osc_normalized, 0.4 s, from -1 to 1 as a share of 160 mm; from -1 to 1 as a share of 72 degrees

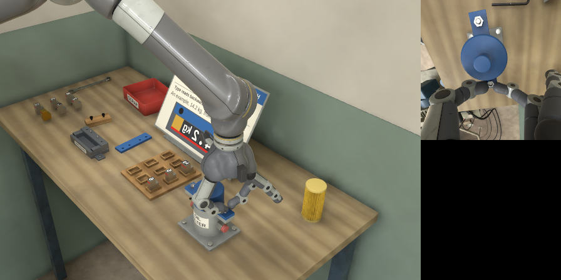R 550 -443 104, 0 0 -100, 97 -24 -1, 8, tips 0 -16 159, 30 115 165, 0 15 160, -30 117 164. Base. Camera -11 -1001 818, 56 61 -56, 74 -68 0

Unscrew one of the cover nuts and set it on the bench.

[0.000, 0.003, 0.000, -0.002, 0.000, 0.139, 1.00, 0.000, -0.013, -0.011, 0.000, -0.035, 0.029, 0.000, -0.025, -0.018, 0.000, -0.037, 0.034, 0.000, 0.000, 0.000]
